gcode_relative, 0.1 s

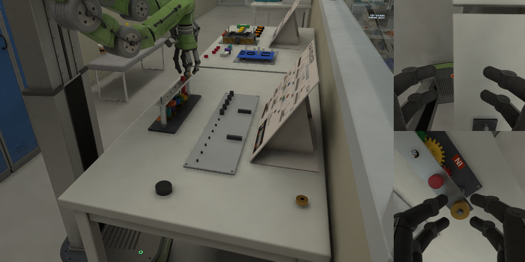R 331 187 124, 0 0 -100, -70 71 0, 29, tips 19 -22 147, 18 23 147, -18 23 147, -18 -23 146. L 276 510 170, 0 0 -100, 98 -19 0, 59, tips 18 38 138, 18 -37 138, -18 -38 138, -18 38 138. Base. Camera 528 -1045 544, -12 86 -49, 99 12 -3

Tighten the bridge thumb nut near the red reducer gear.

T1 G91 G1 X0.0 Y2.4 Z0.2 A0.0 B0.0 C10.7 S28.8
T2 G91 G1 X0.0 Y0.0 Z0.0 A0.0 B0.0 C0.0 S58.9
